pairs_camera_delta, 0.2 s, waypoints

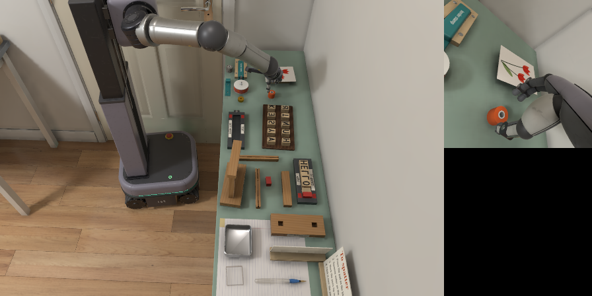R 210 -264 1498, 0 61 79, 51 -68 53, 49, tips 13 8 105, 20 69 105, 5 70 105, -8 34 55. Base. Camera 1075, 0 -62 -79

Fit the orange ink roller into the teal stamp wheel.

position x=+4 y=+15 z=+14 rotation rx=-0.4 ry=+0.3 rz=+0.5 grip=+1 thumb thumb_x=+0 thumb_y=+0 thumb_z=+0 index index_x=+0 index_y=+0 index_z=+0 middle middle_x=+0 middle_y=+0 middle_z=+0 ring ring_x=+0 ring_y=+0 ring_z=-1 | base forward=+0 left=+0 turn_left=+0.0
